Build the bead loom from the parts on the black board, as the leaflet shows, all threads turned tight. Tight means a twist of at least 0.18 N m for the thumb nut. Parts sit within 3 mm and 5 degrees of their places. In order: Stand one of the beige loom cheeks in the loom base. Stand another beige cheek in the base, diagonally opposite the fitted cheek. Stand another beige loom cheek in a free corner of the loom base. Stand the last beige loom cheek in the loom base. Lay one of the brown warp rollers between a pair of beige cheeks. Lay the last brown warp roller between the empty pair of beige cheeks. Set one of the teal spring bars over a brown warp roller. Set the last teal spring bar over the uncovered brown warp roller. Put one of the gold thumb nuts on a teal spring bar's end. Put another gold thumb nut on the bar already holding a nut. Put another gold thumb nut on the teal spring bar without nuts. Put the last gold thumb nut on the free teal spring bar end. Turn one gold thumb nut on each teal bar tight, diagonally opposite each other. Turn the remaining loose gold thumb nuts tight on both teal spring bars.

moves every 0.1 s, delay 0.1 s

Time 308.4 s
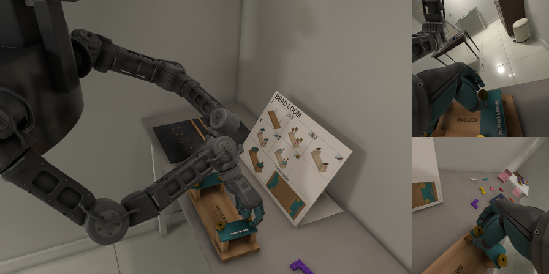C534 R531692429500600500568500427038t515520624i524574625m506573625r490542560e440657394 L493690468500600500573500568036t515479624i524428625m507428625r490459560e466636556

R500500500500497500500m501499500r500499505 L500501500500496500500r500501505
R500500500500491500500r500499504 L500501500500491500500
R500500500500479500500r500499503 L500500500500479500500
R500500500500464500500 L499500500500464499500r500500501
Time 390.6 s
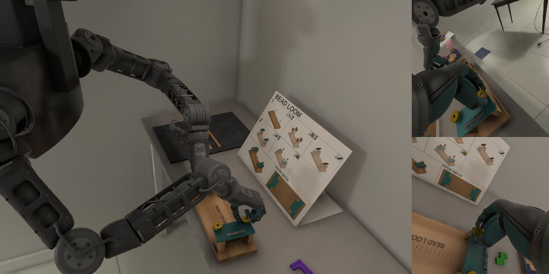C534 R530692428500600500599500516023t515527624i524564625m506565625r490540566e433655370 L493691468500600500485500599018t515472624i524440626m507437625r490457556e452642572

Rt500499500i499500500m500497500
Rt500505499i499496499m500498499
Rt501510497i499493498m499496497r500500497
Rt501511497
Ri499493498m500495498r500500497
Rt501512497i498492498m500494498r500500497
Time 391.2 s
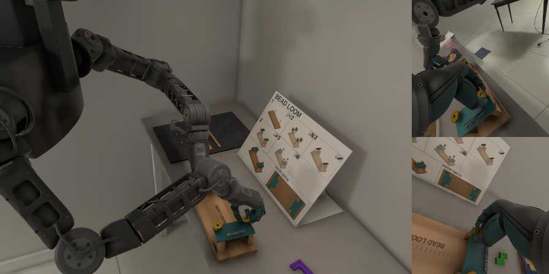C534 R530692428500600500599500516019t515529624i524563626m506563625r490540564e433655370 L493691468500600500485500599018t515472624i524440626m507437625r490457556e452642572

R500500500500502500500t501519495i498489497m500491497r500500497
R500500500500503500500t501521493i498488496m500490496
R500500500500504500500r500500497
R500500500500504500500t502521493
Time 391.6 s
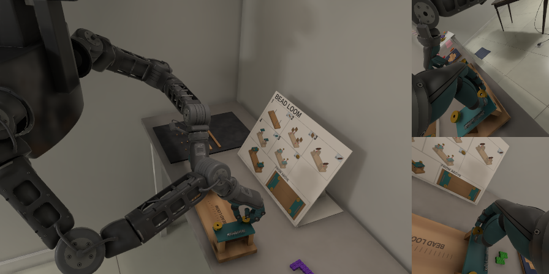C534 R530692428500600500599500514018t515529624i524562626m506562625r490540560e433655371 L493691468500600500485500599018t515472624i524440626m507437625r490457556e452642572

R500500500500504500500r500501497
R500500500500504500500
R500500500500504500500
R500500500500503500500t504521493r500501499
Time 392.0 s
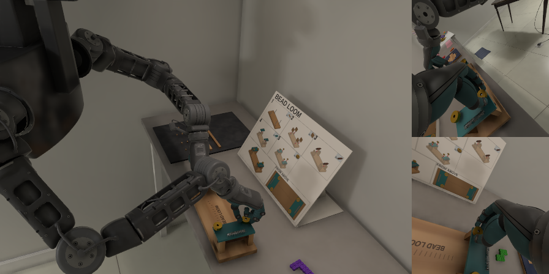C534 R530692428500600500600500508018t514529624i525562625m507562625r490541557e433656372 L493691468500600500485500599018t515472624i524440626m507437625r490457556e452642572

R500500500500503500500
R500500499500504500500
R500500499500504500500t505524492i497487496m499489496r500501499
R500500499500504500500t506527490i497486495m499488495
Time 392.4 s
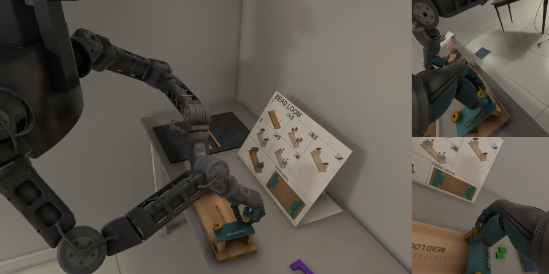C534 R530692428500600500600500503018t514529624i525561625m507562625r490542556e433656373 L493691468500600500485500599018t515472624i524440626m507437625r490457556e452642572

R500500499500504500500t506529488i497485494m499486494
R500500499500504500500
Rt507529489
Rt508529489
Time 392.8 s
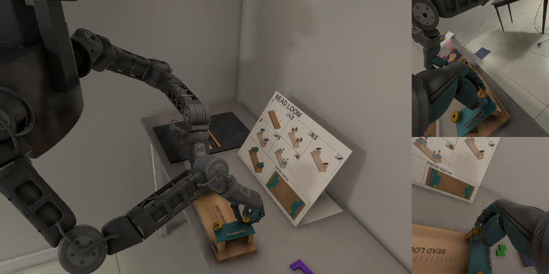C534 R530692428500600500600500498017t513530624i525561625m507562625r490543555e433657373 L493691468500600500485500599018t515471624i524440626m507437625r490457556e452642572

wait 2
R500500500500502500500
R500500500500504500500
R500500499500504500500
R500500499500504500500t509529488
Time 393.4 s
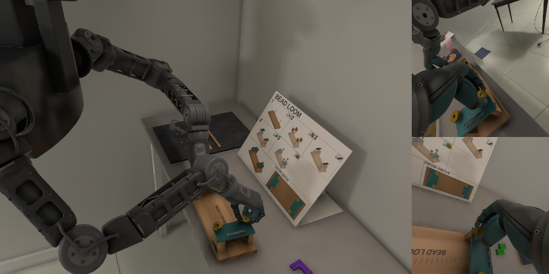C534 R530692428500600500600500495017t513530624i525561625m507562625r490543555e433657374 L493691468500600500485500599018t515471624i524440626m507437625r490457556e452642572

R500500499500504500500
R500500499500504500500
R500500499500504500500t511529488i496485494
R500500499500504500500
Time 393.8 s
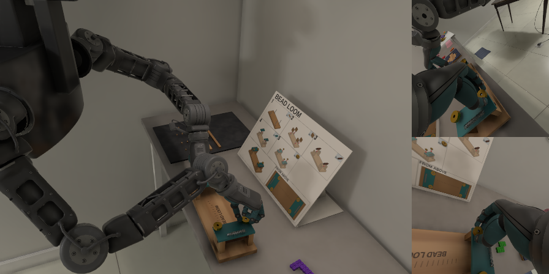C534 R530692428500600500599500490017t513530624i526561625m507562625r490543555e433657375 L493691468500600500485500599018t515471624i524439626m507437625r490457556e452642572

hold
hold
R500500499500503501500
R500500499500504501500 Li498510497m499506497
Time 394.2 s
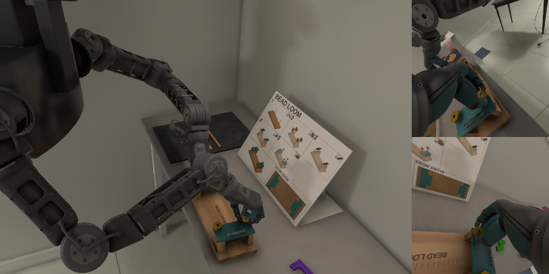C534 R530692428500600501599500487017t513530624i526561625m507562625r490543555e433658376 L493691468500600500485500599018t515471624i524439626m507437625r490457556e452642572

R500500500500505500500t512529488i495484494
R500500499499505500500
R500500499499505500500
R500500499500504500500t506529488e502498500
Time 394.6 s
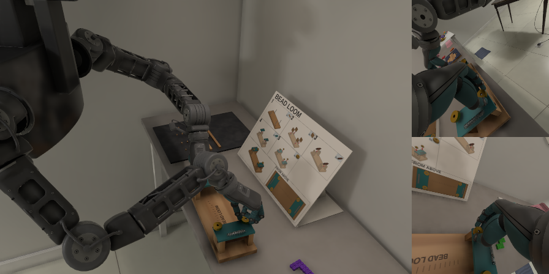C534 R530692428500600500598500481017t518530624i524561625m507562625r490543555e434658377 L493691468500600500485500599018t515471624i524439626m506437625r490457556e452642572

R500500499
hold
R500500499500501500500
hold
hold
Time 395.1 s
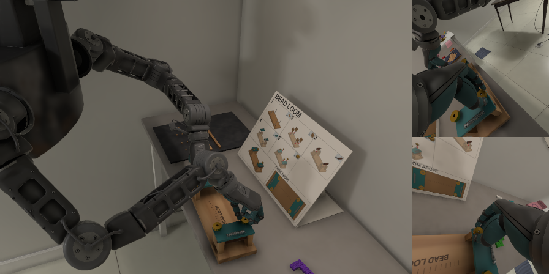C534 R530692428500600500598500478017t518530624i524561625m507562625r490543555e434657377 L493691468500600500485500599018t515471624i524439626m506437625r490457556e452642572

R501500500500502500500t505529488i498485494
R501500500500504500500
R500500499500505500500
R500500499500505500500
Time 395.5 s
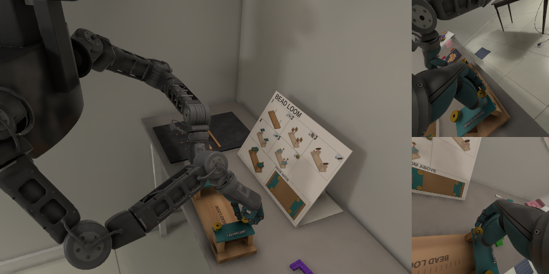C534 R530692428500600500597500475017t517530624i525560625m507562625r490543555e434657378 L493691468500600500485500599018t515471624i524439626m506437625r490457556e452642572

R500500499500505500500
R500500499500504500500
R500500499500503500500
hold
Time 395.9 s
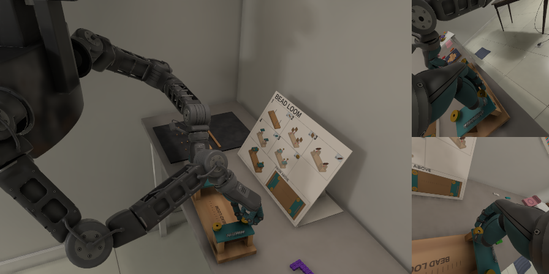C534 R529692427500600500596500470017t516530624i525560625m507563625r490543555e434658379 L493691468500600500485500599018t515471624i524439626m506437625r490457556e452642572

Ri496487495m498485493
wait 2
R501499499500502500500
R501499499500504500500
R501500499500505500500
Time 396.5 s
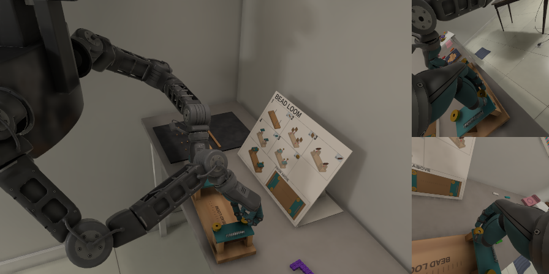C534 R529692427500600500595500469017t515530624i524560625m505562625r490543555e435658379 L493691468500600500485500599018t515471624i524439626m506437625r490457556e452642572

R500500499500505500500
R500499498500505500500
R500499498500504500500t500527489i498489496
R500499498500503500500t494522491i498488496
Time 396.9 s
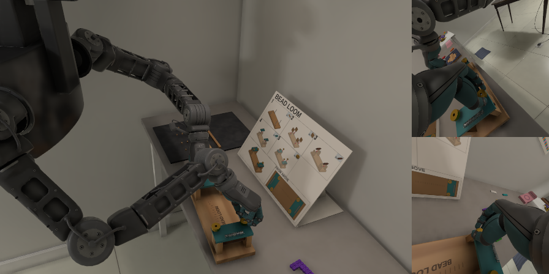C534 R529692427500600500593500463008t525536622i523557624m505561625r490543555e435658380 L493691468500600500485500599018t515471624i524439626m506437625r490457556e452642572

Rt493512495m500489495
Rt493513495
Rt494514494i499489496m500489496
R498500502t495512495i499489496
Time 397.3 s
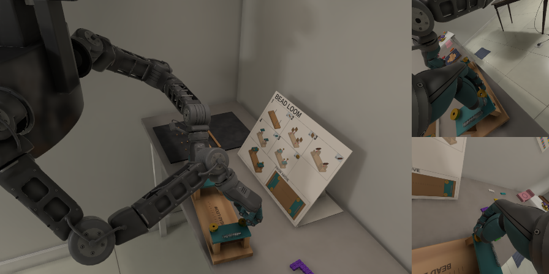C534 R530691426501600500592500461000t523547619i522555624m505554622r490543555e435658381 L493691468500600500485500599018t515471624i524439626m506437625r490457556e452642572

R497494502t495506498i499491497m501495499r500500501
R497485502t495501501i499493498m501498500
R499479501t495499501i499494498m501498499r500499502
R501480500t496504499i499491497m500499500r500499502
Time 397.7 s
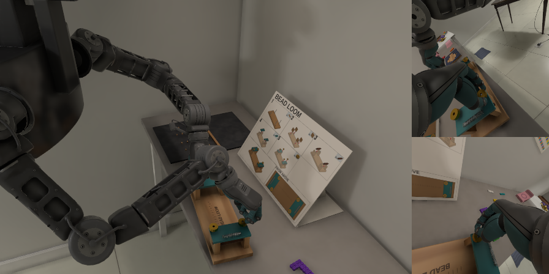C534 R529687427500600500592500461000t520545621i523555625m506550622r490543556e436657381 L493691468500600500485500599018t515471624i524439626m506437625r490457556e452642572

R501488500t496493503i500499500m500503503r500498508
Rt497496503i500497500m500500503r500498509
Rt497497503i500496501
R500500500t499501501
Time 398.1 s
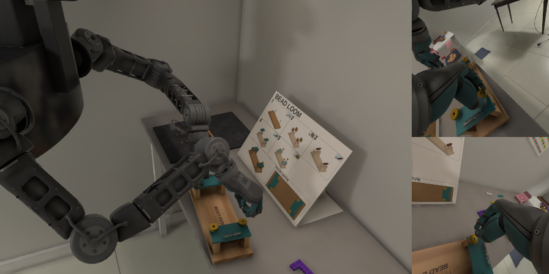C534 R530683426500600500592500461000t516540624i524553625m506552625r490540565e437656381 L493691468500600500485500599018t515471624i524439626m506437625r490457556e452642572

Rt500503499i500498499m500498499
Rt501515494i498492496m500492496r500500498
R500500501500500499500t502522491i497490496m499490495r500500497
Rt501513496i499496498m500495498r500500497
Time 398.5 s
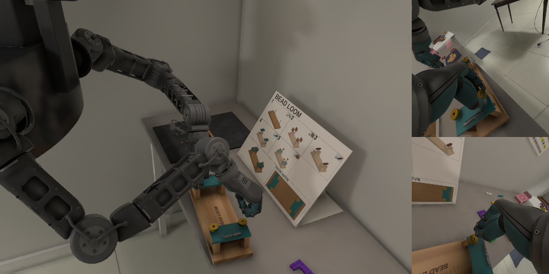C534 R530683426500600500592500461000t515541624i523548625m506549624r490540565e437656381 L493691468500600500485500599018t515471624i524439626m506437625r490457556e452642572

Rt501504499i500501500m500499500r500500497
Rt501502499i501502500m501500500r500500497
Rt500502499m500501500
Rt500502499i501504501m499502500r500501499
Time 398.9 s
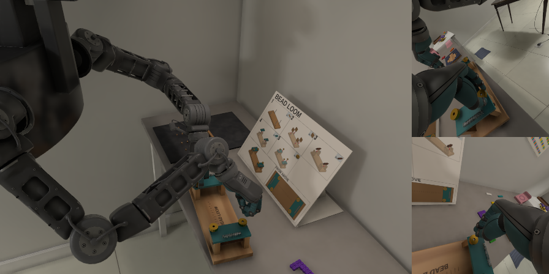C534 R530683427501600500592499461000t514541624i523548625m506549625r490540562e437656381 L493691468500600500485500599018t515471624i524439626m506437625r490457556e452642572

Rt500494500i502510502m500509501r500500501
Rt500484501i503522503m500519502r500500504
Rt500479500i502525501m500521500r500499505
Rt500484500i501519500
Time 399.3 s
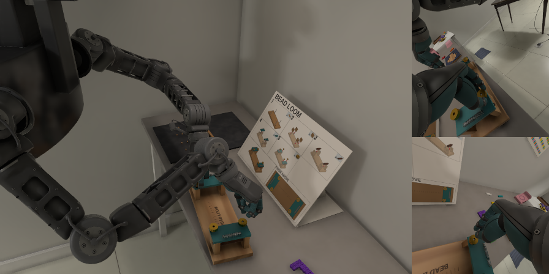C534 R530683427501600500592499461006t514535624i524554627m506558626r490540562e437656381 L493691468500600500485500599018t515471624i524439626m506437625r490457556e452642572

Ri499511498r500500502
Rt501498500i498504498
hold
hold
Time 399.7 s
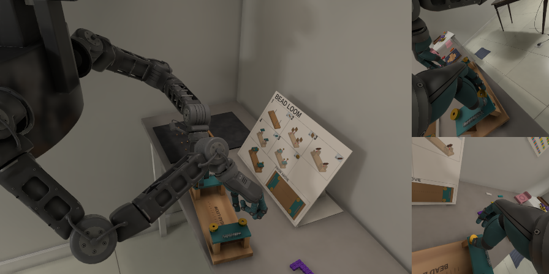C534 R530683427501600500592499461039t515520624i524574626m506573625r490540566e437656381 L493691468500600500485500599018t515471624i524439626m506437625r490457556e452642572

hold
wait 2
R495506498
R491511496500500501500
R491515496
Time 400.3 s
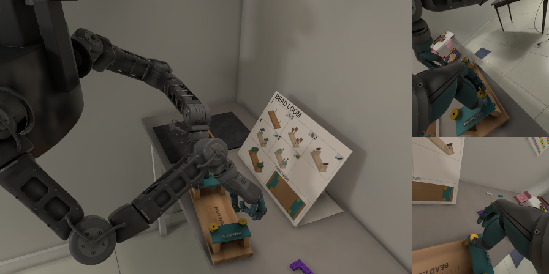C534 R528686426500600500592500461038t515520624i523574626m506573625r490540566e435657380 L493691468500600500485500599018t515471624i524439626m506437625r490457556e452642572

R496514497
R499513499
R500510500 Lt505485496i498511496m500506498
R500507501
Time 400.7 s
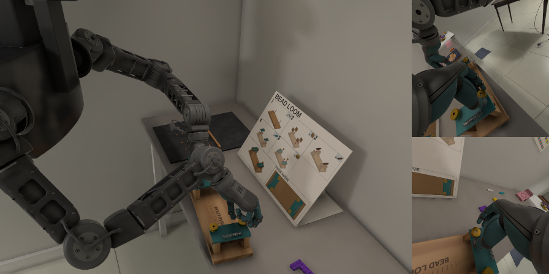C534 R527690425500600500592500461038t515520624i523574626m506573625r490540566e433659379 L493691468500600500485500599018t515471624i524439626m506437625r490457556e452642572

R500505500
hold
hold
hold
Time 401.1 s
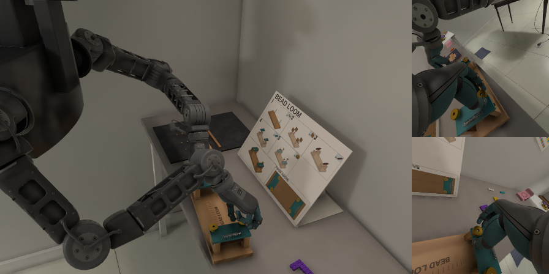C534 R527692425500600500592500461038t515520624i523574626m506573625r490540566e433659379 L493691468500600500485500599019t515472624i525439626m506436625r490457556e452642572

Lt503492498i498505498m500503499
Lt500499500i500501500m500501500
Lt500502500i500498500m500498500
Lt500504500i500496500m500496500
Lt501506500i500489500m500493500r500501502
Li500489499m500494500r500502506
Lt500502500i499494499m500497500r500503507
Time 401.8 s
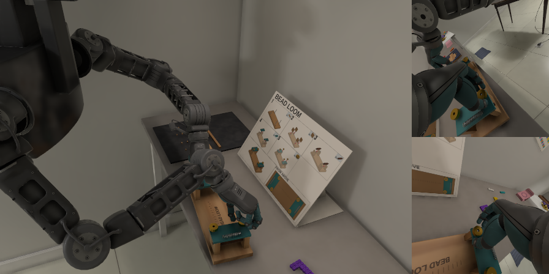C534 R527692425500600500592500461038t515520624i523574626m506573625r490540566e433659379 L493691468500600500484500599032t515477624i525430626m506430625r490458558e452642572

Li499500500r500502506
Lt500499500i499502500r500501504
Lr500500503
hold
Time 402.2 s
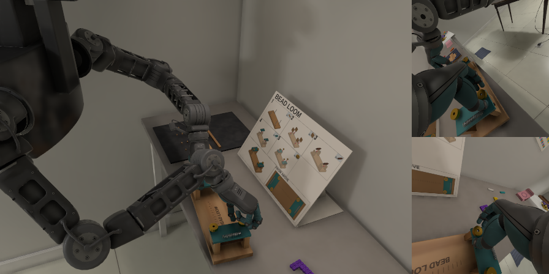C534 R527692425500600500592500461038t515520624i523574626m506573625r490540566e433659379 L493691468500600500484500599033t515477624i524430625m506429625r490460565e452642572

hold
R500500501t500506500i500494500m500495500 L500499500t500495500i500505500m500505500
R501500502 L501499500
R501500502499500500500t500506500i500494500 L501499500t500495500i500505500m500505500
Rt500505500i500494500m500495500 Lt500495500i500505500m500505500
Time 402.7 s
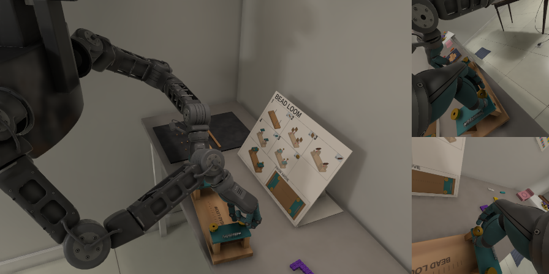C534 R527692426500600500592500461028t515525624i523568626m506569625r490540566e433659380 L493691468500600500484500599023t515473625i524435625m506434625r490460566e452642572

Rt500504500i500494500m500495500 Lt500498500i500505500m500505500
Rt500504500i500494500m500495500 Lt500501500i500505500m500502500
Rt499500500m500495500 Lt500494498i499502499m500502499
Rt500503499i500497499m500499499 L500500500t501488497i499503499m500503498r500500497
Rt500509497i499495498m500497498r500500498 Lt501483495i499505498m500506497
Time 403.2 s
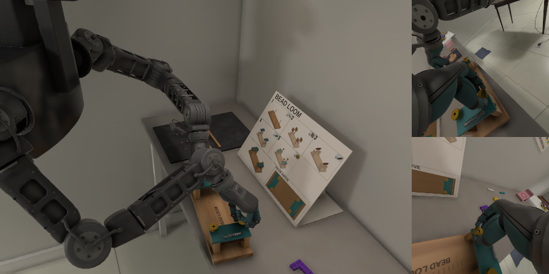C534 R527692426500600499592500461021t515528625i524563626m506564626r490540566e433659380 L494690468500600500484500599021t515473625i524438626m506437626r490460566e452642572

Rt501515496i499493498m500495498r500500497
Rt501515496i499492498m500494498 Li499507498m500507498r500500497
Rr500500497
Ri499492497m500493497r500500497 Lt501489497i499505498m500505498
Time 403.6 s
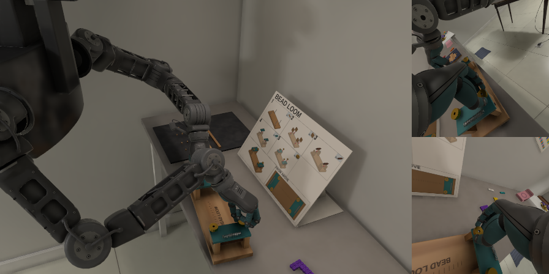C534 R527692426500600500592500461019t515529624i524563626m506564625r490540564e433659380 L493691468500600500484500599019t515471624i524437625m506437625r490460562e452642572

Lt500496499i500502499m500502499r500500501
Rr500500497 Lt500501500i500499500m500499500r500500502
Lt500503500i500496500m500496500
Rt502514496i498492498m500494498r500501497
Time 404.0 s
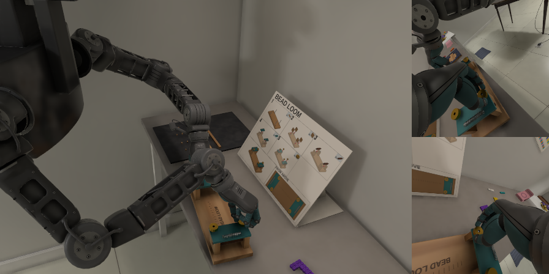C534 R527692426500600499592500461018t515529624i524562625m506564625r490540559e433659380 L494690468500600500484500599023t515473624i524436625m506435625r490460562e452642572

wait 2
Rr500501498 Li500499500r500500501
Lr500500502
Lm500499500r500500503
Rr499501499
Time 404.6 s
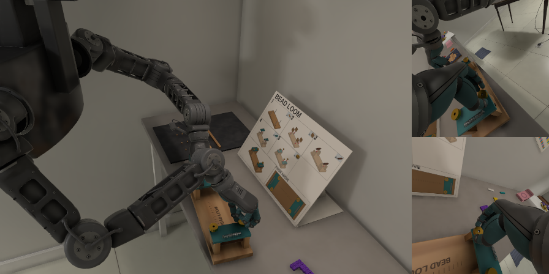C534 R527692426500600500592500461019t515529624i524563626m506564625r490542556e433659380 L493690468500600500484500599026t515474624i524433625m506433625r490460564e452642572

Lt500495500i500504500m500505500
Lm500505500
L499500500i500504500m500505500
Lt500501500i500504500
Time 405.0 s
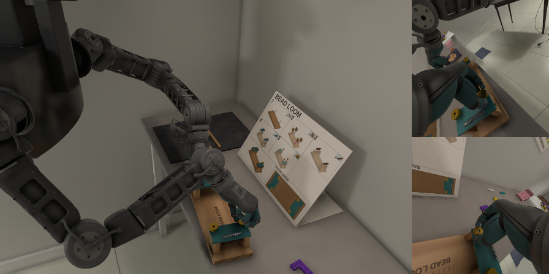C534 R527692426500600500592500461019t515529624i524563626m506564625r489543555e433659380 L493690468500600500484500599021t515472625i524436625m506436626r490460566e452642572

Li500505500m500501500
Lt500498499i499500500
Lt501491498i499501499m500503498r500500499
Lt501486497i499503499m500506498r500500497
Lt501488498i500504499
Lr500500497
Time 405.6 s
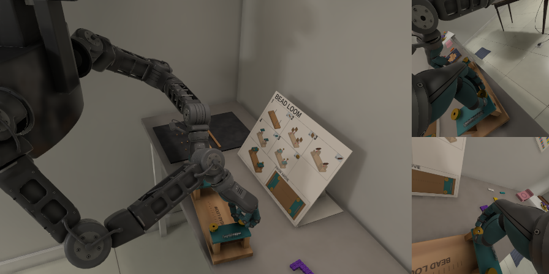C534 R527692426500600500592500461019t515529624i524563626m506564625r489543555e433659380 L493690468500600500484500599019t515471624i524437625m507437626r490460563e452642572

Lt501489497i499505498r500500497
hold
Lr500499497
Lt501488497m499506497r500499497
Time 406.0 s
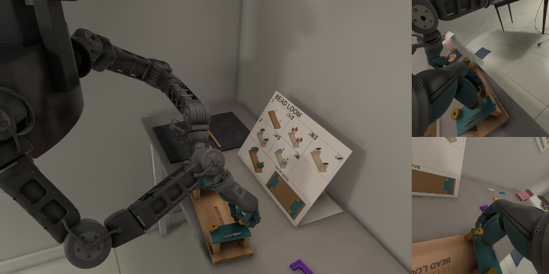C534 R527692426500600500592500461019t515529624i524563626m506564625r489543555e433659380 L493690468500600500484500599019t515471624i523438625m507437626r490459560e452642572

hold
Lr500499497
Lt502487497m500506498
Lt502484495i499506498m500508497
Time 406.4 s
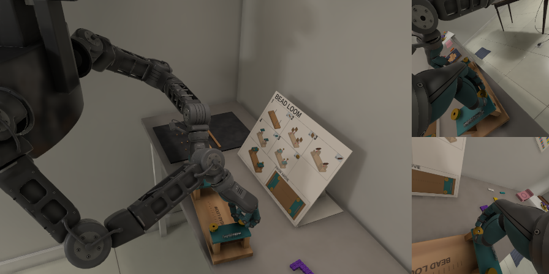C534 R527692426500600500592500461019t515529624i524563626m506564625r489543555e433659380 L493690468500600500485500599019t514471624i523438625m506437625r490458557e452642572

L500500500500502500500t503476492i499510497m500512495r500499500
L500500500500503500500t503473490i498512496m499514494r500499500
L500500499500504500500t503472490i498513496
L500500499500504500500
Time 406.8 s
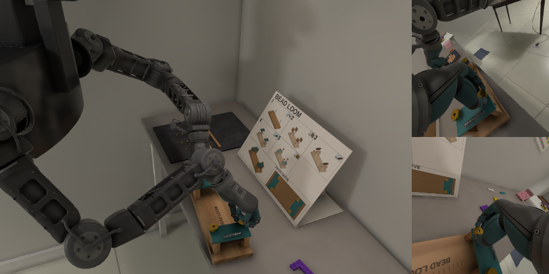C534 R527692426500600500592500461019t515529624i524563626m506564625r489543555e433659380 L493690468500600500487500599018t515470624i524438625m506437625r490457556e452642572

L500500500500504500500t503472489
L500500500500504500500t503470488m500514494
L500500500500504500500t502474490i498511496m500512495r500500499
L500500499500503500500t501480493i499509497m501510496
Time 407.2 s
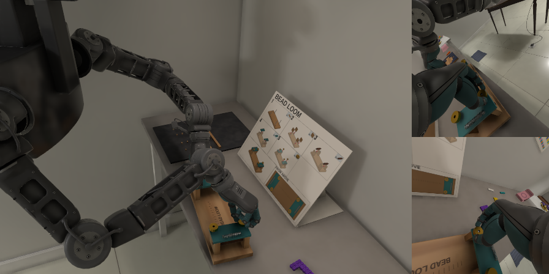C534 R527692426500600500592500461019t515529624i524563626m506564625r489543555e433659380 L493690468500600500493500600017t515470624i524438625m505438625r490457556e453642572

L500500499500503500500
L500500499500504500500t501478493i499510497
L500500500500504500500t500475491i498511496m499512495
L499500500500504500500t500472489i498512495m499513494
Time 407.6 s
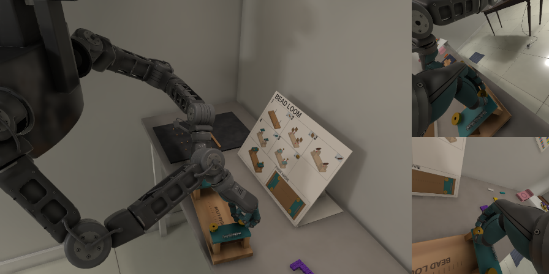C534 R527692426500600499592500461019t515529624i524563626m506564625r489543555e433659380 L493690468500600500499500600017t516471624i524438625m506438625r490457555e453642571

L499500500500504500500t500471488i497513495m499514494
L500500500500504500500
hold
hold
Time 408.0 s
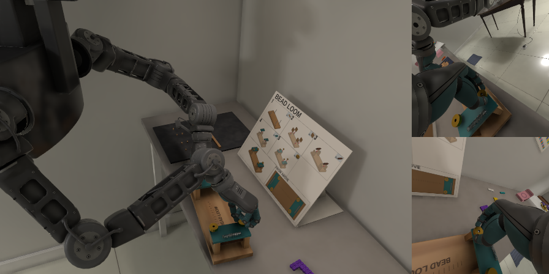C534 R527692426500600500592500461019t515529624i524563626m506564625r489543555e433659380 L493691468500600500503500600017t517470624i523438625m505438625r490457555e454641571

L500500499500502500500
L500500499500503501500
L500500499500504501500t499472489
L500500499500504500500
